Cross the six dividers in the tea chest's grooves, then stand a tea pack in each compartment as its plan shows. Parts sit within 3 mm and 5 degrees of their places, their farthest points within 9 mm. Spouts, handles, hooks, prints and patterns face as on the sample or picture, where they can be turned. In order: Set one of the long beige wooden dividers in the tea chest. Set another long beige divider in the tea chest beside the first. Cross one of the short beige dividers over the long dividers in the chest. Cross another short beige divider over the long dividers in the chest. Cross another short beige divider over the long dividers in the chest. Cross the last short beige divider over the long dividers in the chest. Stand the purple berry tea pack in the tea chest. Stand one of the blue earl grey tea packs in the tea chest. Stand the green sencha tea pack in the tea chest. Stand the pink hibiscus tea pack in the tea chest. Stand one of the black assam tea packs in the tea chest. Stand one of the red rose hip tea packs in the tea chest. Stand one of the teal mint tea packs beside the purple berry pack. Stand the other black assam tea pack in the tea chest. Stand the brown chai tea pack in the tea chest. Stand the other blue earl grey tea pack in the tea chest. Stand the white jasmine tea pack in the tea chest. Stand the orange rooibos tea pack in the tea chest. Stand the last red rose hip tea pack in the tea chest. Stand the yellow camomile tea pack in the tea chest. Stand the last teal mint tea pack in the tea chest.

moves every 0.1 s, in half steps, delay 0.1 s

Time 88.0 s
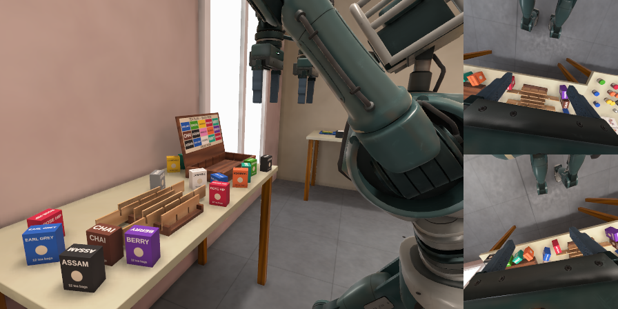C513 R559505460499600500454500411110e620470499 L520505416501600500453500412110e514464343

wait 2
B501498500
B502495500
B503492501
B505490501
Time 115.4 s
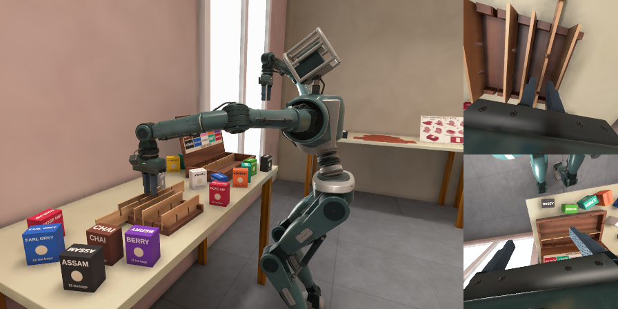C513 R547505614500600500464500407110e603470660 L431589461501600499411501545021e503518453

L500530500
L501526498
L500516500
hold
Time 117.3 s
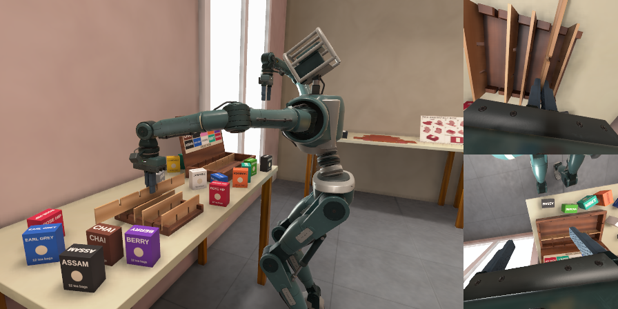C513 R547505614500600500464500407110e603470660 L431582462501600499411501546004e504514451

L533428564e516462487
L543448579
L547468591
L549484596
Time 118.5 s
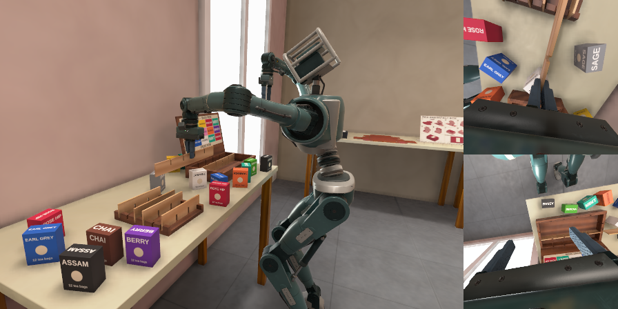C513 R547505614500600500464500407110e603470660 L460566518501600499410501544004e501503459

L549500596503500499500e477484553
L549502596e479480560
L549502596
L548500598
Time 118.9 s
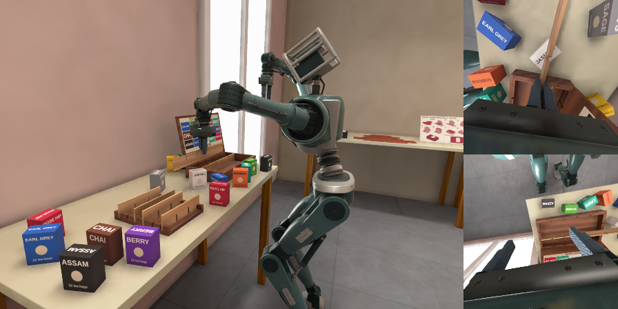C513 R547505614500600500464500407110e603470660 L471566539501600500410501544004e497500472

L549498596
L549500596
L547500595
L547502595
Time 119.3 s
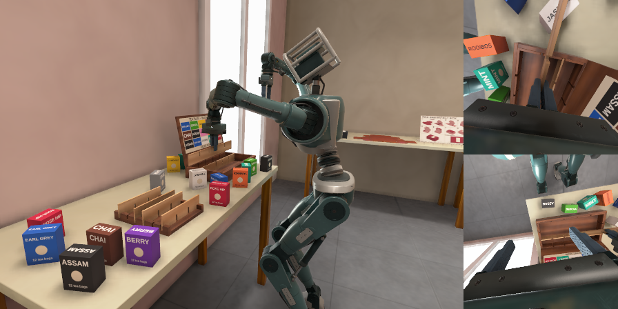C513 R547505614500600500464500407110e603470660 L481566559501600500410501544004e494498489

L549504596503500499500
L549508596
L548514593
L545524588
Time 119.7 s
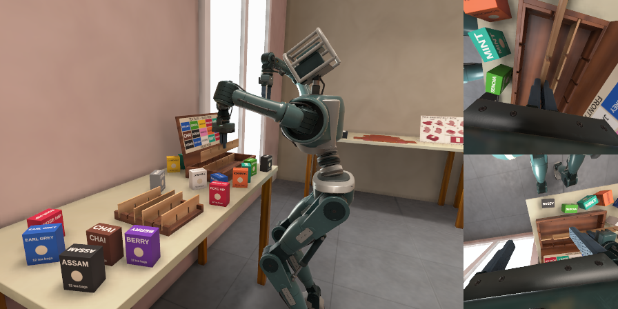C513 R547505614500600500464500407110e603470660 L492568580502600501410501544004e495499509

L533534564
L517538539
L506530517
L502518505
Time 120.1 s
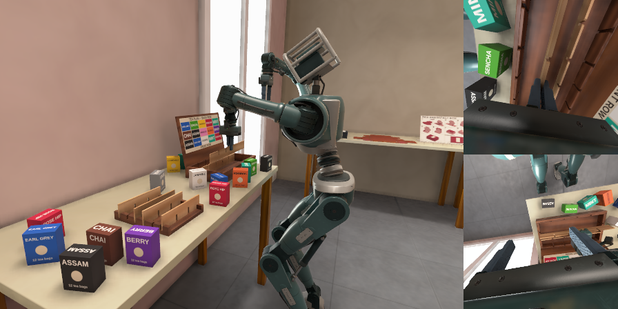C513 R547505614500600500464500407110e603470660 L498575592502600501410501544004e496503519

L500508500500498500500
L499504497
hold
L500500500
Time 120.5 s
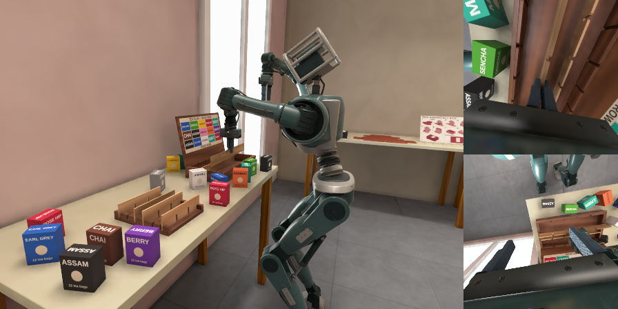C513 R547505614500600500464500407110e603470660 L498576592502600501410501543004e496504519

hold
L500500500
hold
L500508500502500501500
L501514503504500500500
L501518503
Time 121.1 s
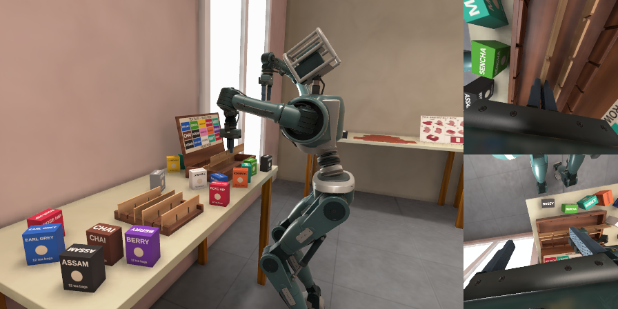C513 R547505614500600500464500407110e603470660 L498578592501600502410500543004e496505519

L500520500503500499500
L499516497
L498510495e499500497
L498510495500500500500e500498500
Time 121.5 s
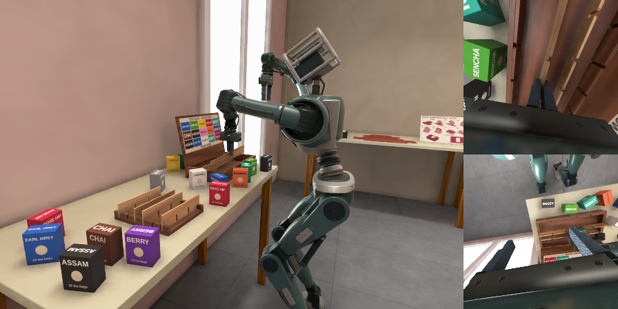C513 R547505614499600500464500407110e603470660 L498581592502600503410500543004e496506519

L499512497499500502500
L498514499497500501500
L500516500497500501500
L500522500
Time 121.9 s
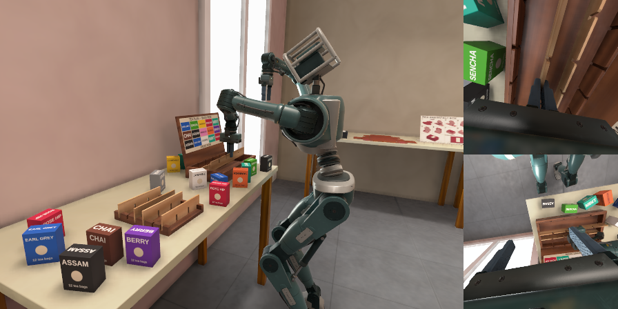C513 R547505614499600500464500407110e603470660 L498583592500600500410500543004e496506521

L500530500500500500500
L499532502
L499534502500500500500
L500534500
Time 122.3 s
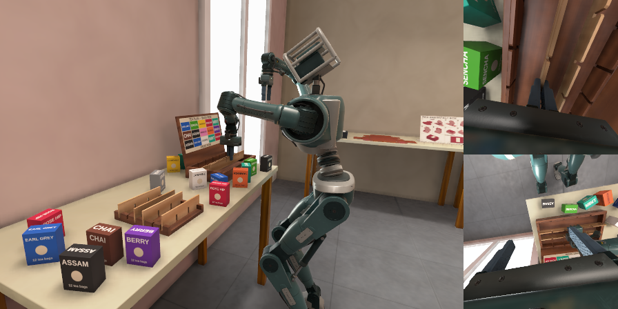C513 R547505614499600500464500407110e603470660 L498588592500600499410500543004e496509522

L500532500
L500528500
L500524500
hold
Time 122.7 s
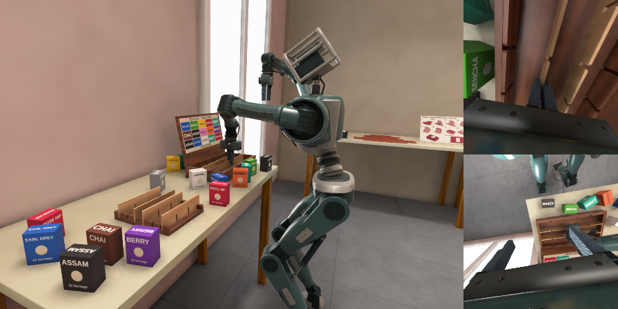C513 R547505614499600500464500407110e603470660 L498594592500600500410500543004e496512523

L500512500
hold
hold
L500512500498500499517
hold
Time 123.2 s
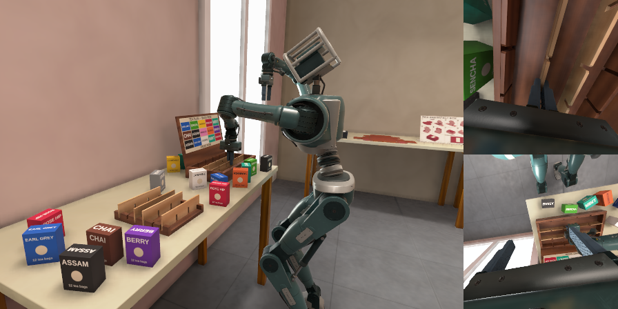C513 R547505614499600500464500407110e603470660 L498594592500600500410500543004e496512523

hold
hold
L500482500
L500456500
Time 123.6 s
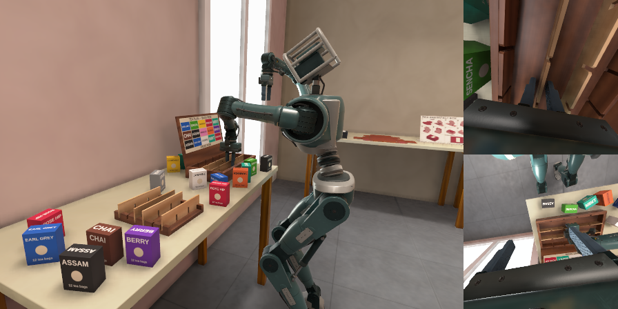C513 R547505614500600500464500407110e603470660 L498595592500600499410500543021e496512523

L500450500
L500474500
L500494500
hold
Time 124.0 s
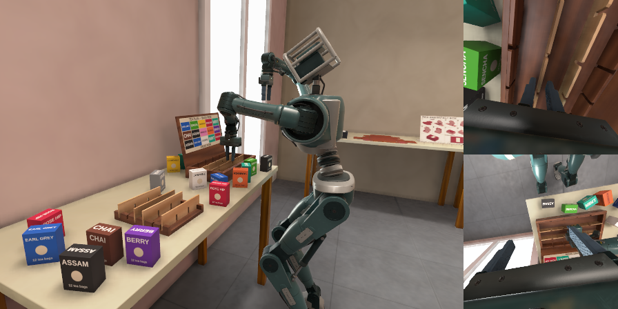C513 R547505614499600500464500407110e603470660 L498587592500600499410500543021e496508522

hold
L498474489500512500500
L494452476500522500500
L492456460500530500500
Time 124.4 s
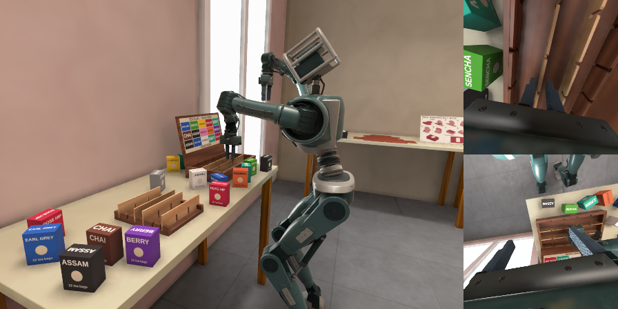C513 R547505614500600500464500407110e603470660 L497582590500600499414500550021e496505519

L490476449500536500500
L487488444500538500500
L486492441498538499500
L488496442498538499500
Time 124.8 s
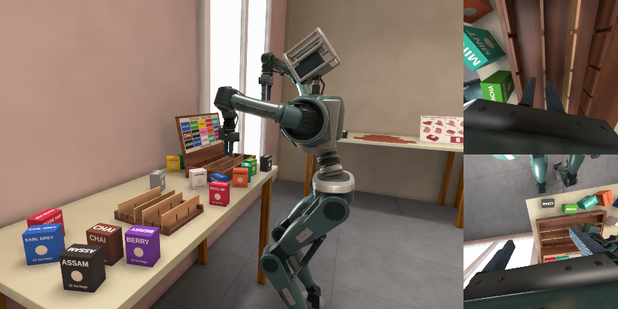C513 R547505614500600500464500407110e603470660 L495579578500600499430500572021e493503507

L486496441500538500500
L486498441500538500500
L488498442498538499500
L488500442498538499500
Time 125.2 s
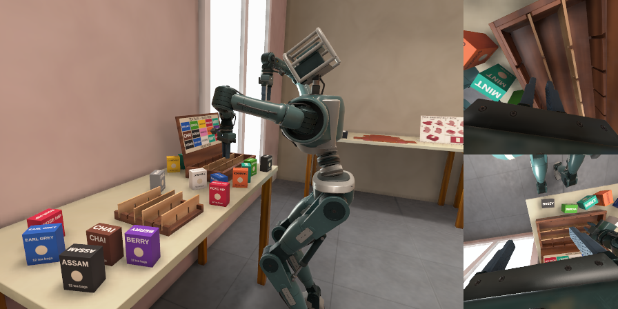C513 R547505614500600500464500407110e603470660 L492578566500600499454501589021e492503494

L486500441500538500500
L486500441500538500500
L488500442498538499500
L488500442498538499500e511498449
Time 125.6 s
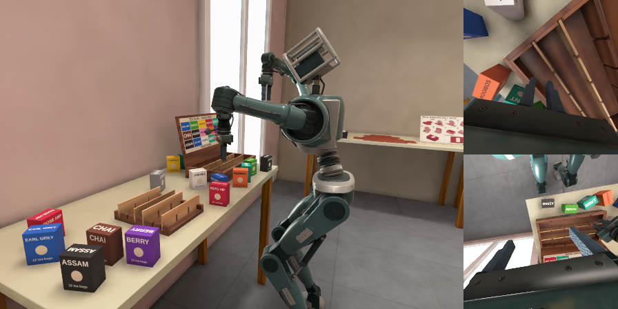C513 R547505614500600500464500407110e603470660 L489578553500600499481501598021e493505481

L488500442501538498500
L488500442501538498500
L486500441498538499500
L485500443498538499500
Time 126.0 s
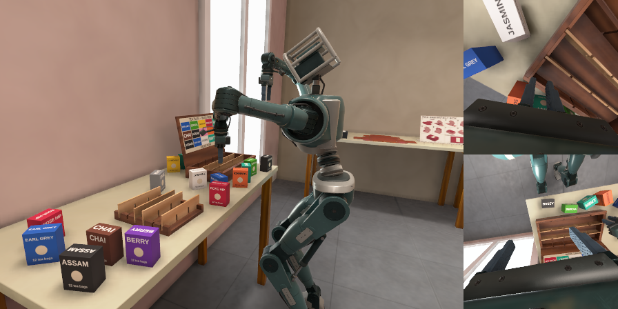C513 R547505614500600500464500407110e603470660 L487578540501600499509501600021e496505469

L485500443500538500500
L488500442500538500500
L488500442500538500500
L488500442500538500500
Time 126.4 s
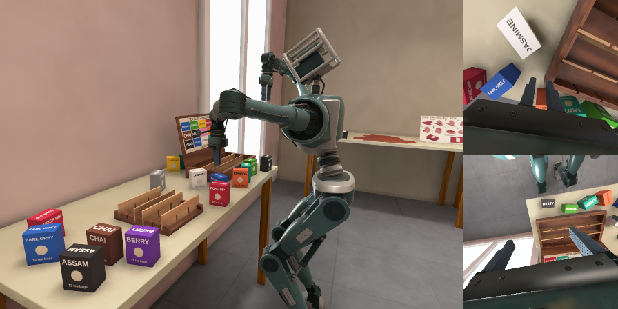C513 R547505614500600500464500407110e603470660 L484578528501600499537500593021e501508457

L486500441500538500500
L486500441500538500500e529504458
L486500441498538499500
L488500442498538499500
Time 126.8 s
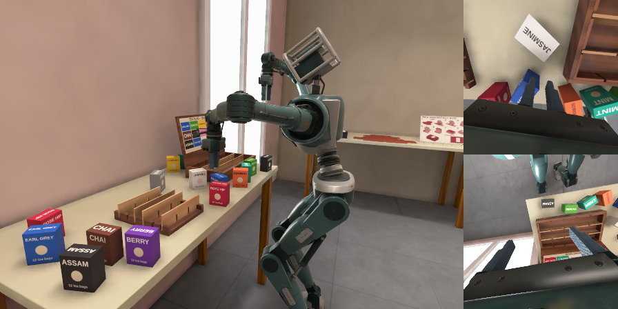C513 R547505614499600500464500407110e603470660 L481578515501600499561500579021e507509448

L486500441500538500500
L486500441500538500500
L485500443500538500500
L488500442500538500500
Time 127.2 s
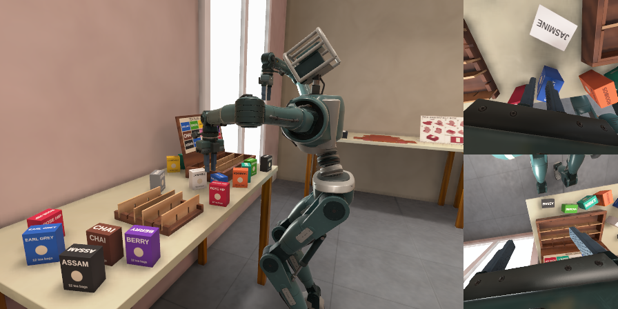C513 R547505614500600500464500407110e603470660 L478578503501600499581500559021e514513439

L488500442500538500500
L488500442500538500500
L487500444500538500500
L486500441498538499500
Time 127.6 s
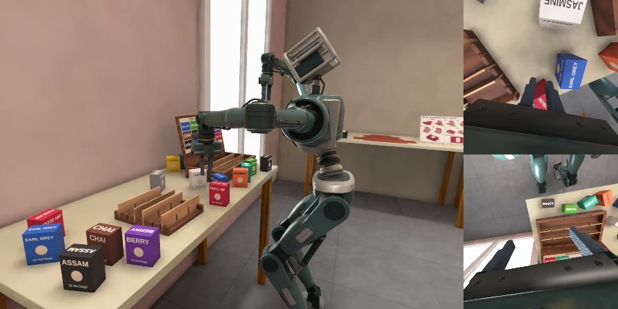C513 R547505614500600500464500407110e603470660 L475578490501600500594499534021e521516433

L486500441498538499500
L488500442500538500500
L488500442500538500500
L488502442500538500500
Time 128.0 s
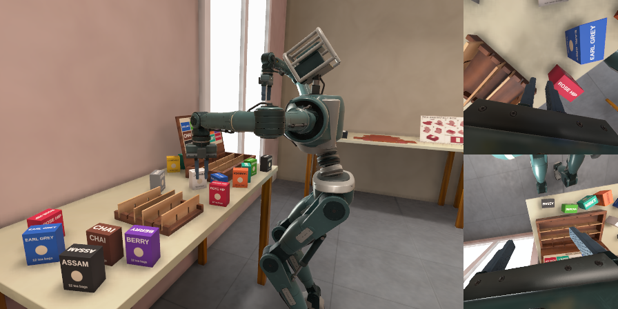C513 R547505614500600500464500407110e603470660 L472578477501600499600499506021e527518429

L485502443500538500500
L486502441500540500500
L486502441498540499500
L488504442498538499500
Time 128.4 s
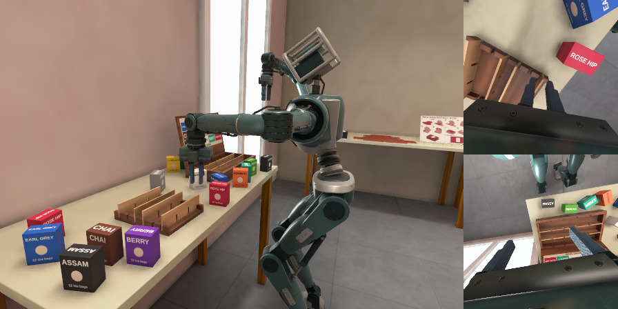C513 R547505614500600500464500407110e603470660 L469578465502600499597498478021e532520426

L487508444500536500500
L489518455500532500500
L493524469500524500500
L498518484500512500500
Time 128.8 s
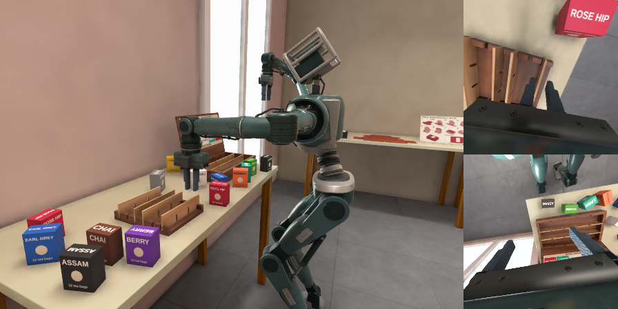C513 R547505614500600500464500407110e603470660 L467582455502600499590498456021e534521425

L500510496499504502500
hold
hold
hold
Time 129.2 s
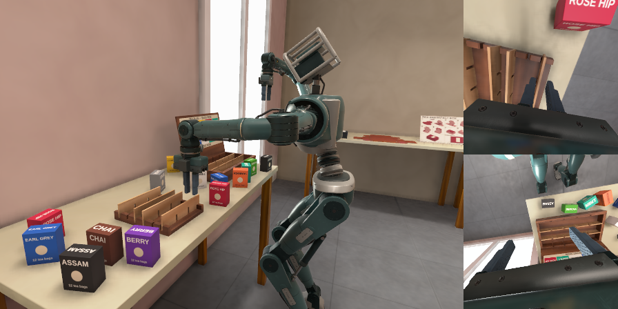C513 R547505614500600500464500407110e603470660 L467583455501600499589498454021e534521425

L497516501502500501500
L497532501
L499542502502500501500
L499540502
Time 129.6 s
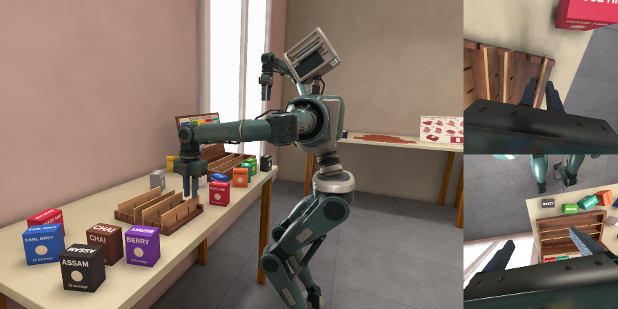C513 R547505614500600500464500407110e603470660 L467589455501600500589499454021e534522425

L499530502
L500520500
hold
hold
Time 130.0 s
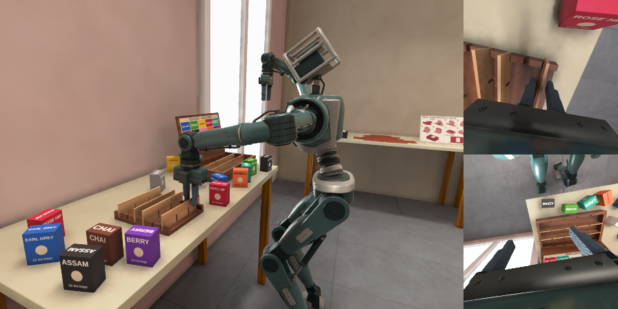C513 R547505614500600500464500407110e603470660 L467593455500600500589500454021e533522425

L500500500
L500500500500500500479
hold
hold
hold
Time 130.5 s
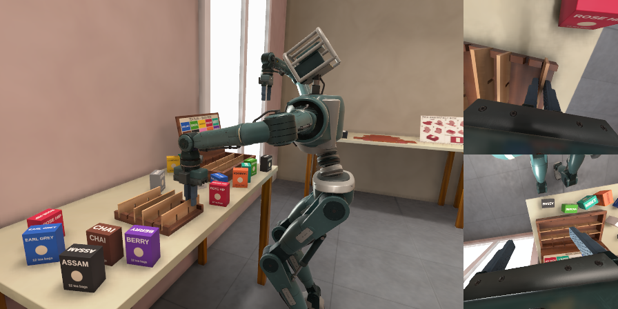C513 R547505614500600500464500407110e603470660 L467593455500600500589500454005e533522425

hold
hold
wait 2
L500486500
L500468500
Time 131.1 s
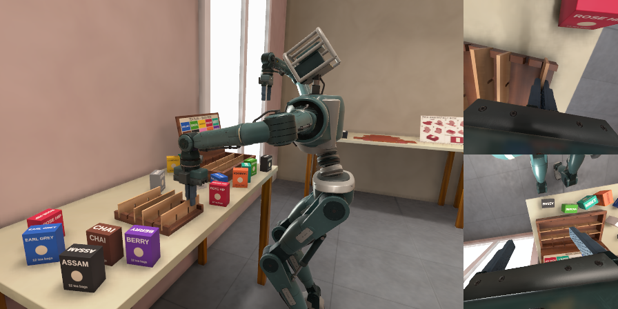C513 R547505614500600500464500407110e603470660 L467592455500600500589499454004e533522425

L501444503500506500500
L503426510500512500500
L507416531500518500500
L516416553500524500500
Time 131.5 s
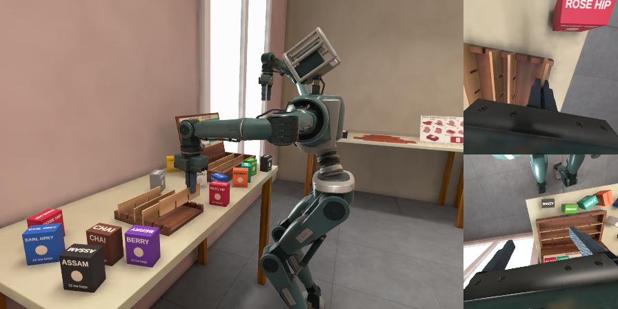C513 R547505614500600500464500407110e603470660 L468578458500600500585500447004e534521425

L524434578500528500500
L528454594500528500500
L529474603500528500500
L529488608502528501500
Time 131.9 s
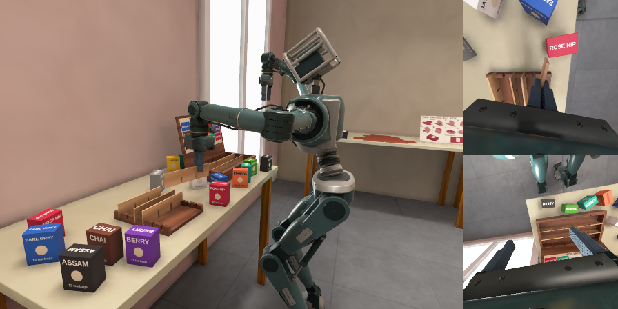C513 R547505614500600500464500407110e603470660 L473567477499600500572500431004e529519428

L531496608502526501500e457478528
L531500608502526501500
L529500608502528501500
L531502608500528500500
